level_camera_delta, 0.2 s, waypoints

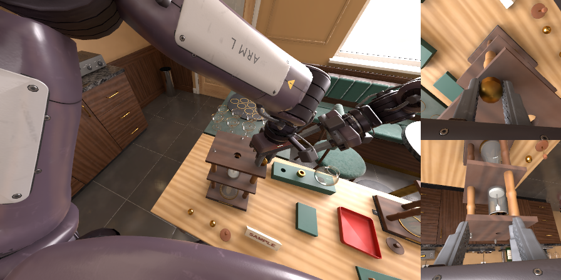R 302 358 292, -71 70 1, -2 0 -100, 52. L 169 386 246, 0 100 0, -95 0 -32, 27. Base. Head 11 49. Camera 745, 0 76 66, 100 0 0

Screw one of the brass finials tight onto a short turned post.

R500500500 L500502500500499500511 B500500500
